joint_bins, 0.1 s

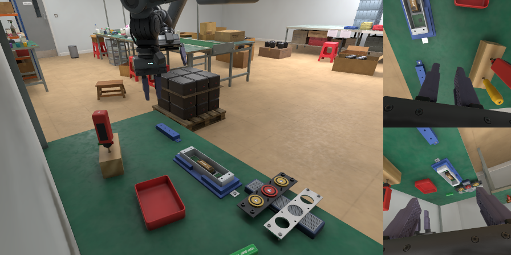R joints 18 22 -43 125 -77 -42 61, 303 52 312, 11 64 -76, -98 17 0, 94. L joints 67 45 -81 94 -84 -16 36, 476 262 266, 0 0 -100, 98 -17 0, 27. Torso joints 643. Base. Camera 702 937 515, -42 -78 -47, -87 49 -2

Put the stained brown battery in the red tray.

128 128 128 128 128 128 128 255 128 128 128 128 128 128 128 73 128 128 128 136
